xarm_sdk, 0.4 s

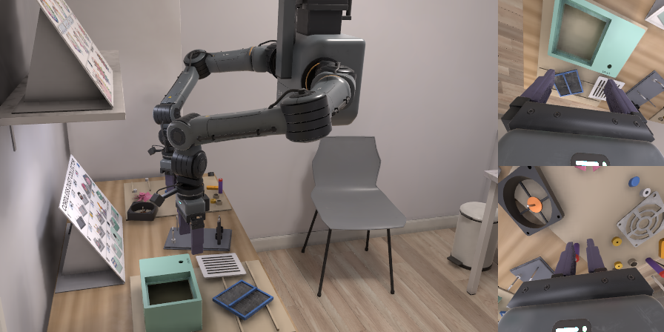R 448 -239 915, 0 0 -100, -51 -86 -1, 24. L 455 370 1038, 0 0 -100, 17 -98 0, 94. Base. Camera 582 1425 1653, -24 -90 -36, -97 24 2
right.set_servo_cartesian([447.6, -239.1, 914.9, -179.7, -0.1, -30.4])
right.set_gripper_position(217)
left.set_servo_cartesian([455.2, 369.5, 1038.4, 179.9, -0.2, 9.9])
left.set_gripper_position(850)
base.move(0.0, 0.0, 0.0)

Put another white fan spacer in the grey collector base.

right.set_servo_cartesian([440.4, -320.7, 905.5, -180.1, 0.1, -13.4])
left.set_servo_cartesian([455.2, 369.6, 1038.4, 180.0, -0.2, 9.9])
base.move(-0.1, 0.1, 0.0)
